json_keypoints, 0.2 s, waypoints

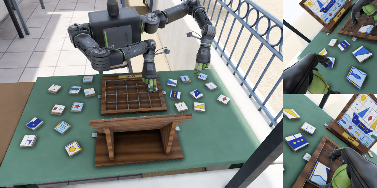R 347 86 38, 0 1 -100, 97 -23 0, 78, tips 15 0 124, 24 94 125, 7 93 126, -10 40 66, -22 39 59. L 341 369 91, -1 1 -100, -85 52 1, 79, tips 15 0 124, 24 -94 126, 6 -94 125, -10 -40 66, -22 -39 59. Base. Camera 1139 -234 793, -68 22 -70, 29 96 3
{"right": {"points": [346.5, 85.6, 158.3, 299.2, 97.4, 38.2, 394.8, 75.1, 38.5], "thumb": [14.6, 0.4, 124.4], "index": [23.9, 93.7, 125.5], "middle": [6.7, 93.5, 125.5], "ring": [-9.6, 40.0, 65.9], "little": [-21.7, 39.3, 59.4]}, "left": {"points": [342.8, 368.4, 210.9, 299.2, 395.3, 91.7, 383.6, 343.3, 90.3], "thumb": [15.1, 0.2, 124.1], "index": [23.9, -93.8, 125.6], "middle": [5.9, -94.0, 125.3], "ring": [-9.8, -40.3, 65.7], "little": [-21.7, -39.2, 59.3]}, "base": [0.0, 0.0, 0.000]}

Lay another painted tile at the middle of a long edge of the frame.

{"right": {"points": [357.9, 38.3, 167.9, 311.3, 54.3, 47.9, 404.2, 21.5, 47.9], "thumb": [14.7, 0.2, 124.4], "index": [23.8, 93.7, 125.4], "middle": [6.6, 93.4, 125.4], "ring": [-9.6, 40.0, 65.8], "little": [-20.7, 39.3, 59.3]}, "left": {"points": [343.8, 366.7, 210.3, 300.0, 392.9, 90.9, 384.4, 340.6, 89.7], "thumb": [15.3, -0.2, 123.9], "index": [24.0, -93.9, 125.6], "middle": [5.9, -94.1, 125.4], "ring": [-9.9, -40.4, 65.7], "little": [-21.5, -39.2, 59.2]}, "base": [-0.1, 0.0, 0.000]}
